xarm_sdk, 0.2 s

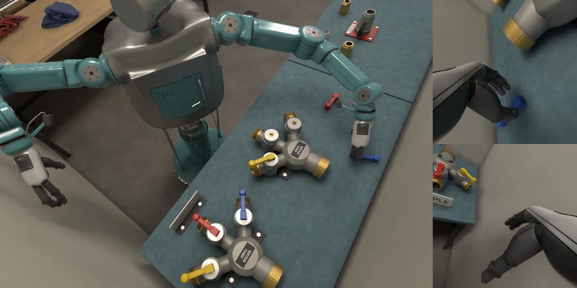R 403 -411 305, 0 0 -100, 100 0 0, 96, tips 15 -12 123, 21 106 124, 4 106 125. L 553 557 52, 15 21 -97, -80 59 0, 39, tips 15 -20 124, 24 -75 125, 6 -74 125. Base. Camera 795 8 878, -50 7 -86, 33 94 -12
right.set_servo_cartesian([402.6, -411.1, 305.1, -179.9, 0.1, 90.0])
right.set_gripper_position(850)
right.move_thumb(15.1, -12.0, 123.1)
right.move_index(21.2, 105.6, 124.2)
right.move_middle(4.1, 106.3, 125.3)
left.set_servo_cartesian([552.9, 556.5, 51.7, 179.9, 15.0, -126.5])
left.set_gripper_position(347)
left.move_thumb(14.9, -19.9, 124.4)
left.move_index(23.6, -74.8, 125.1)
left.move_middle(6.3, -73.6, 125.3)
base.move(0.0, 0.0, 0.0)

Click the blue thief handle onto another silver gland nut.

right.set_servo_cartesian([402.8, -411.2, 305.3, -179.9, 0.1, 90.0])
right.move_thumb(15.0, -12.0, 123.1)
left.set_servo_cartesian([556.9, 561.1, 30.7, 179.9, 15.0, -127.0])
left.set_gripper_position(272)
left.move_thumb(14.9, -24.9, 124.4)
left.move_index(23.6, -71.5, 125.1)
left.move_middle(6.3, -68.6, 125.3)
base.move(0.0, 0.1, 0.0)
